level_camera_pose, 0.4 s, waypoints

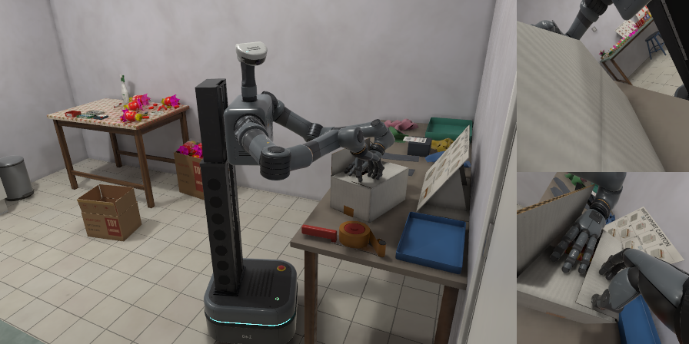R 390 650 1377, 1 100 0, 83 -1 55, 43, tips 18 22 123, 27 82 125, 6 81 124, -16 81 121. L 401 719 1509, -26 92 -28, 66 38 65, 58, tips 25 -72 86, 33 -141 99, 6 -152 103, -22 -147 94. Base. Camera 820, -2 40 91, 100 5 0
R598662594501600500583499555043t500500500i500500500m500500500r500500500 L600680627474592472566538565058t500500500i500500500m500500500r500500500 B500500500

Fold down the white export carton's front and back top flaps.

R597665593499600500583501555049t499493500i500498500m500498500 L606672629472593475567537564038t532475498i500498498m500498498r500503503
